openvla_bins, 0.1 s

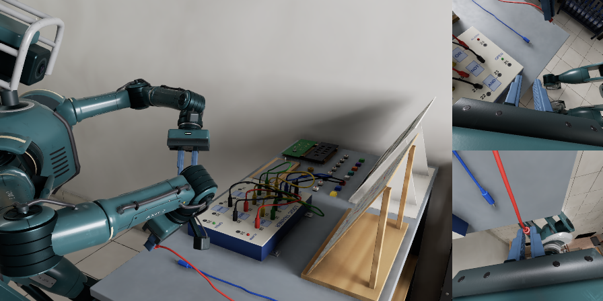R -157 199 896, -49 64 59, -53 31 -79, 11. L -105 63 1105, -4 95 -32, -100 -2 6, 22. Base. Camera 600, 0 -93 -36

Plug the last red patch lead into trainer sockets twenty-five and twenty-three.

127 117 124 120 132 117 0 128 128 128 128 128 128 52 128 128 128
